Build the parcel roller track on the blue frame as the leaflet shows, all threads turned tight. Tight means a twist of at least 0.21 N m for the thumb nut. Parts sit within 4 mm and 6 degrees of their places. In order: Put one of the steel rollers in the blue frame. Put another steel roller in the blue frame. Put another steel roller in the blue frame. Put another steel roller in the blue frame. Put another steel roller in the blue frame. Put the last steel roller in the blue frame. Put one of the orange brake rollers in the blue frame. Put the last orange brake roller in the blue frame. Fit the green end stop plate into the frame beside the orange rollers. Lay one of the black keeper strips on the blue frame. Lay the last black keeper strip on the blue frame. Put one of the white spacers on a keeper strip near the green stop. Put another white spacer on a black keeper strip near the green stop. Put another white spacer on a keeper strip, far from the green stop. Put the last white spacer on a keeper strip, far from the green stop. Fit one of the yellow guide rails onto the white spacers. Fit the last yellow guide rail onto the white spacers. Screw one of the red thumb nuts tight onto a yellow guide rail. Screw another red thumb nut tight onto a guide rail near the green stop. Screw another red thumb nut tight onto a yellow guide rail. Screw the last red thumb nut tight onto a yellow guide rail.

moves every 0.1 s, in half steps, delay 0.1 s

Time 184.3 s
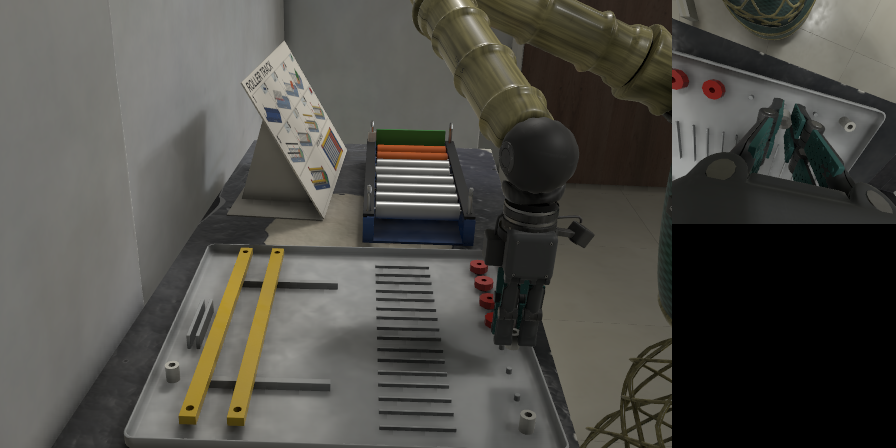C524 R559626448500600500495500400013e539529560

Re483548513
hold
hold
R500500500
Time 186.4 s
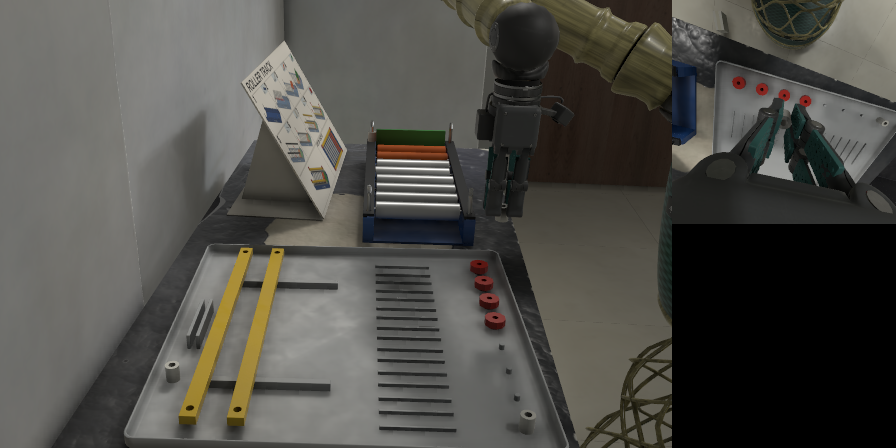C524 R562600493499600499495499400013e554529613

R507496609e569524609
R507500609e576530607
R509502610e582536604
R509500610e588542601
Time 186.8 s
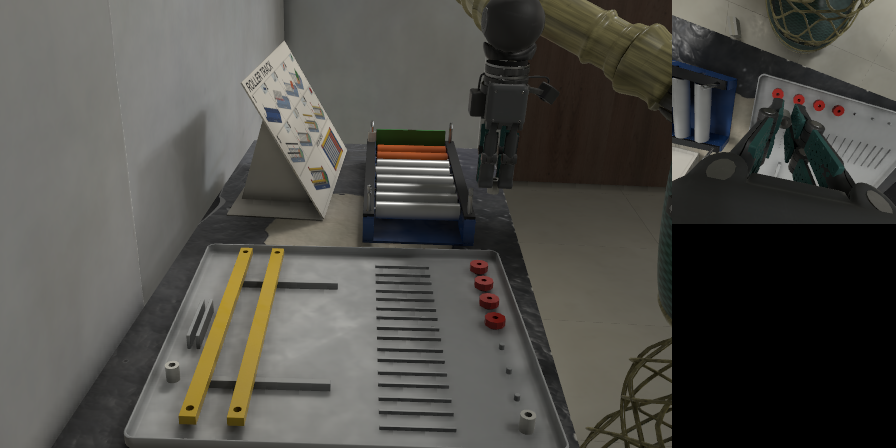C524 R563599517499600499495499400013e569534638

R509500610e594544595
R509502610501500498500e603546590
R508502612e609550584
R508500612e611554576
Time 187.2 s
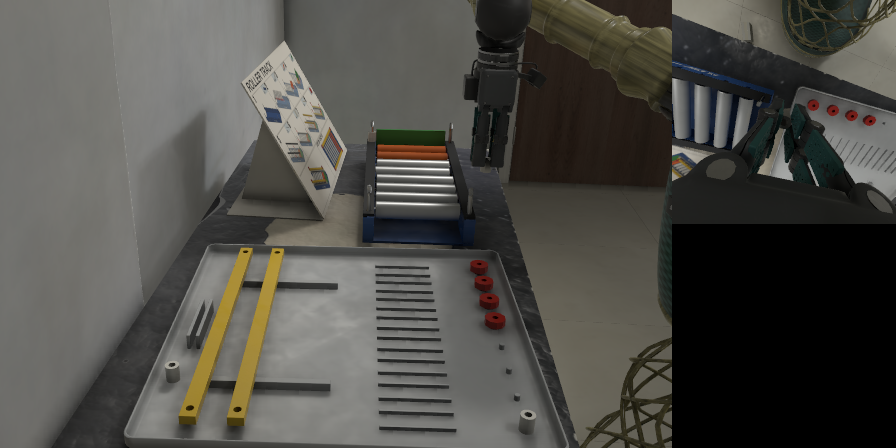C524 R564599542499600499495499400013e590544660

R507500609e611554566
R508502607e610554556
R507502609e614556551
R508500612e611560541
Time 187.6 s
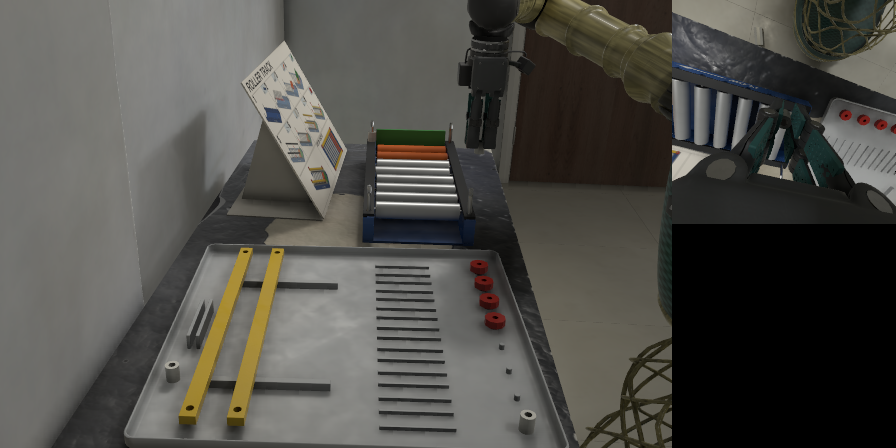C524 R565599566500600499495499400013e615556676

R509500610
R507502609
R507500609
R507500609
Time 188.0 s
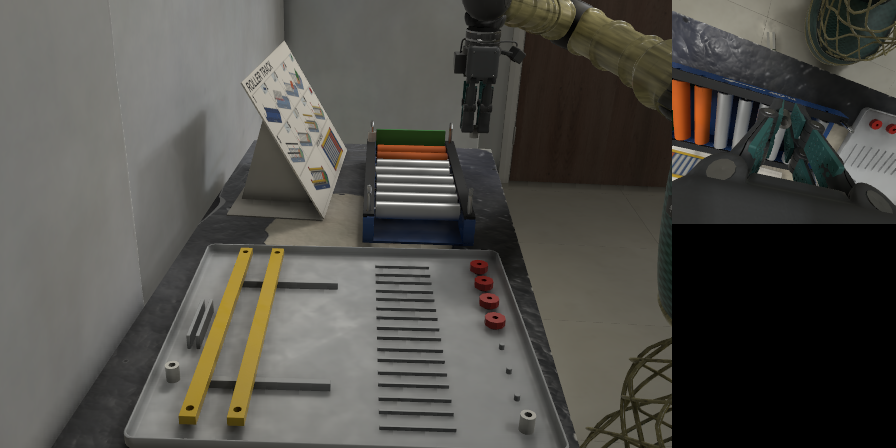C524 R567599590499600499495499400013e639569684

R507500609
R507502609
R508502612
R506500611
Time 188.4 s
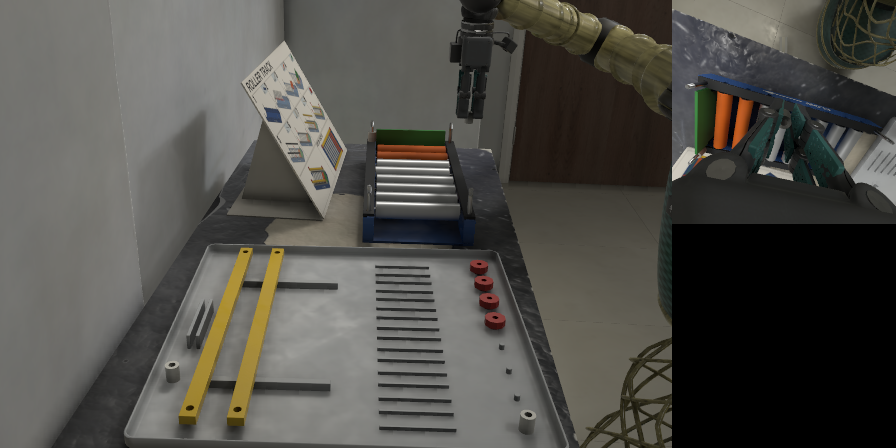C524 R568599614499600499495499400013e658580685

R507500609
R507504606
R505512598501500498500
R506522584
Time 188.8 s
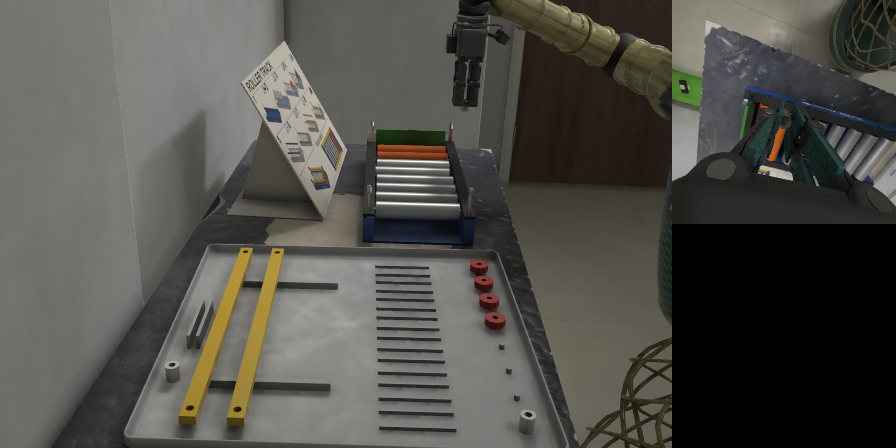C524 R569599638499600499495498400013e671588684

R503532554503500500500e531510495
R502538528e525506496
R500528510e512502497
R500514500
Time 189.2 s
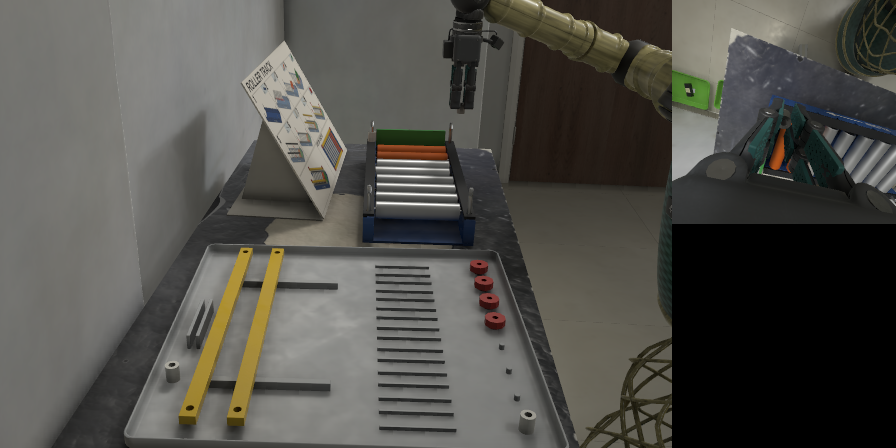C524 R570606651500600499495499400013e678591683

hold
R500502497
hold
hold
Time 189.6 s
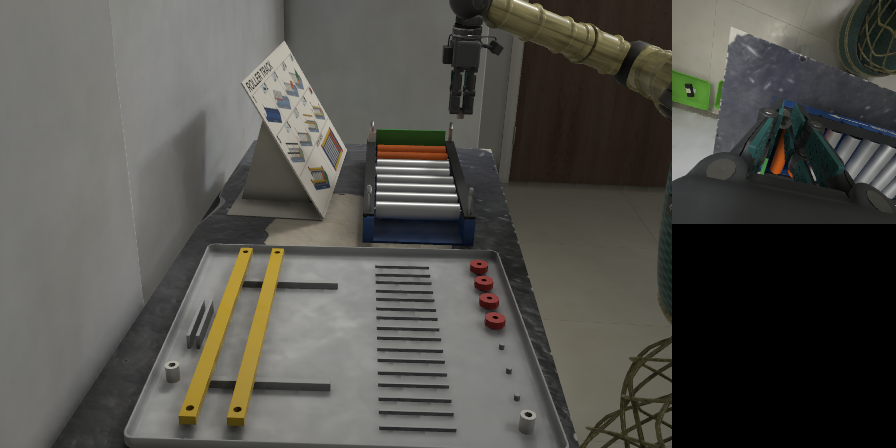C524 R570608651500600499495499400013e679591683

hold
hold
hold
hold
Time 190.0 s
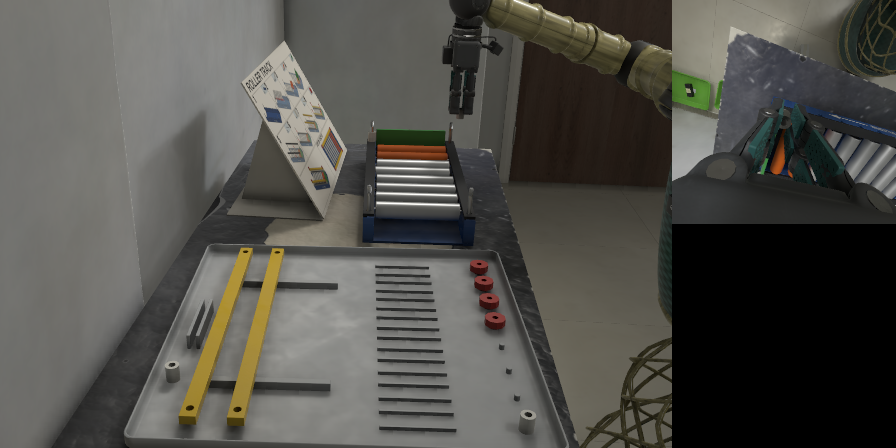C524 R570608652500600499495499400013e679591683

hold
hold
hold
hold
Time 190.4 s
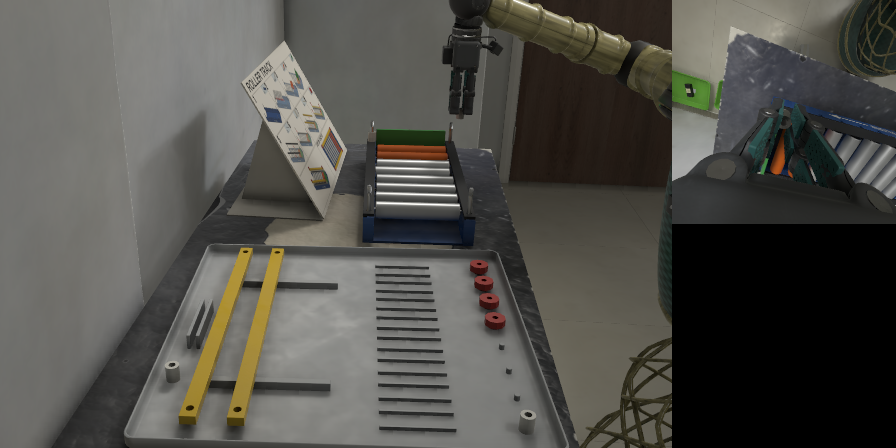C524 R570608651500600499495499400013e679591683

R490502500
R482506501
R479512502
R483516503
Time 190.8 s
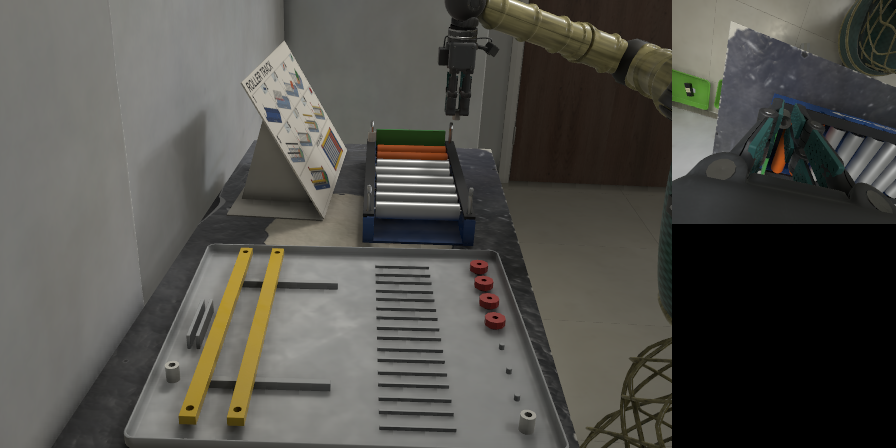C524 R567609652500600499495499400013e678590683

R490518500
R496520499
R500524500
R501518498
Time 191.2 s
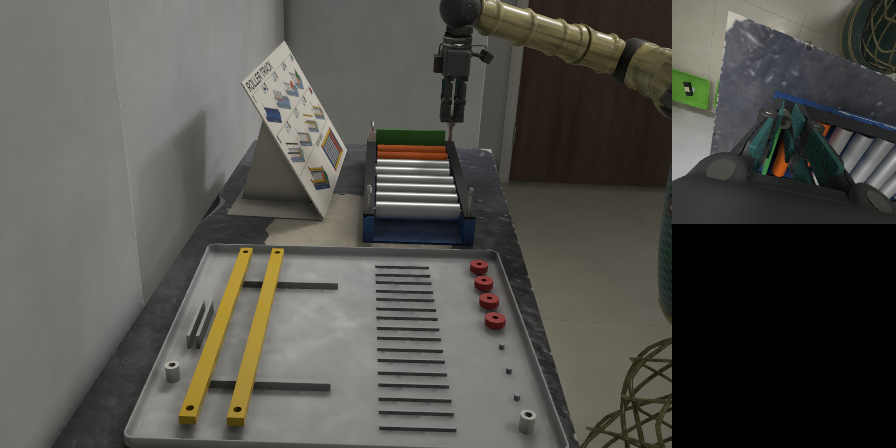C524 R566614652500600499495499400013e677590684

hold
R500500497
hold
hold
hold
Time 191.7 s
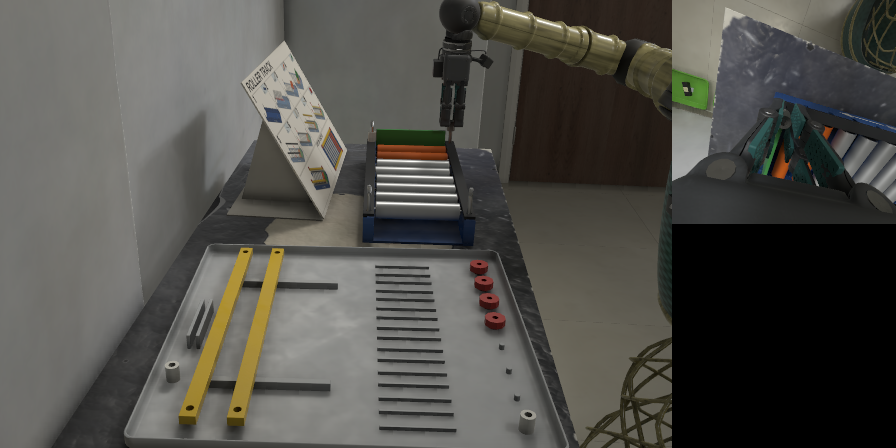C524 R566615652500600500495499400013e678590683

hold
R501504498
R501512498
R501524498
R498532499
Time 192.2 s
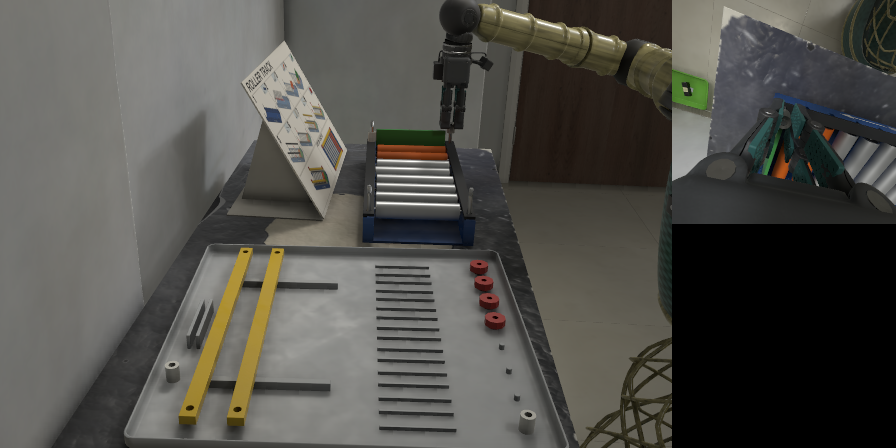C524 R566617652500600500495500400013e678590683

R498528499
R501518498
R501506498
hold
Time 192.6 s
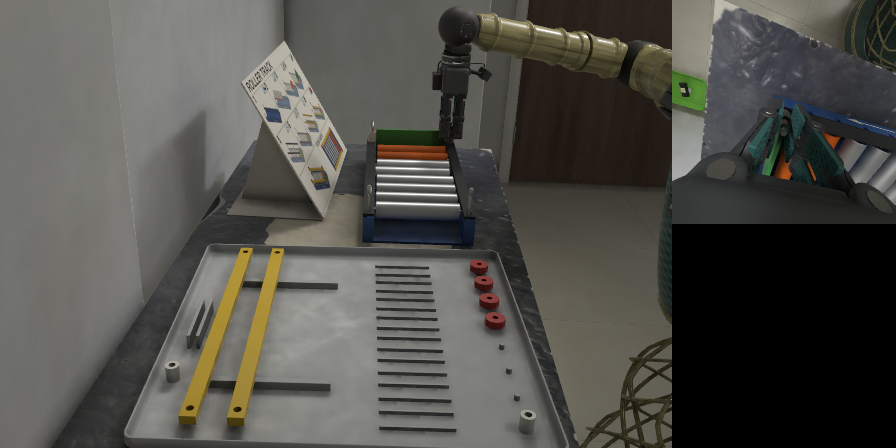C524 R566623652500600499495499400013e679591683

hold
hold
R501498498500500500513
hold
hold
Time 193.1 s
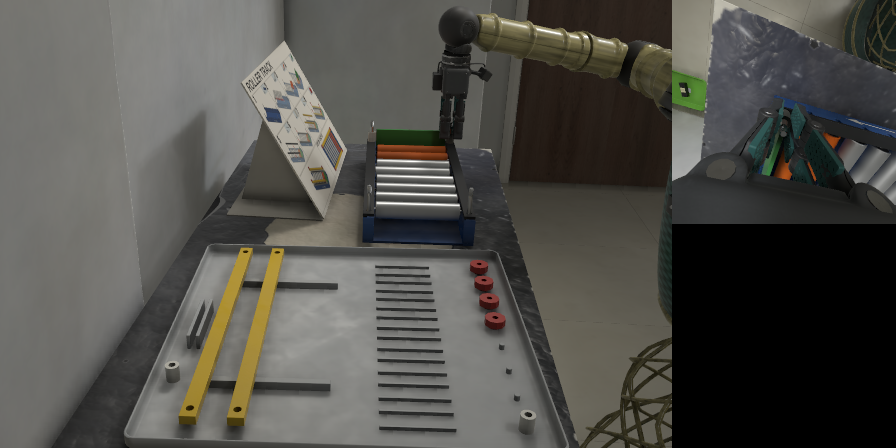C524 R566623652500600499495499400016e680591683

R498500499
R498498499
R500490500
R501480498
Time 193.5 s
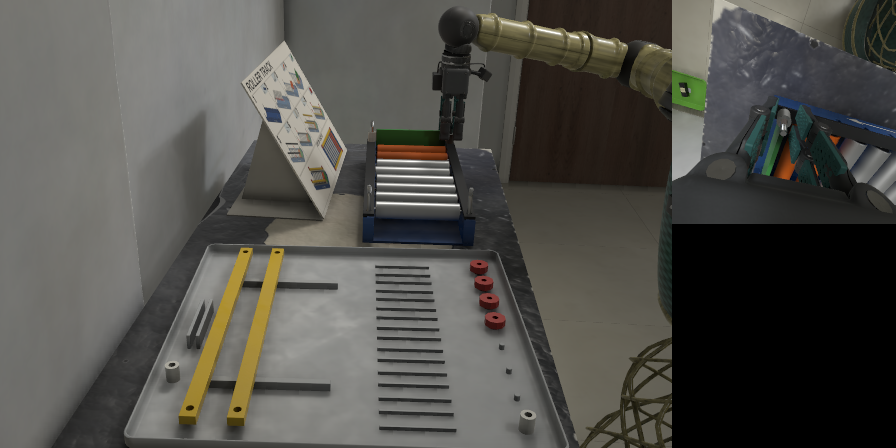C524 R565623652500600499495499400026e679591683

R501460498
R499442494
R499438474
R498442449
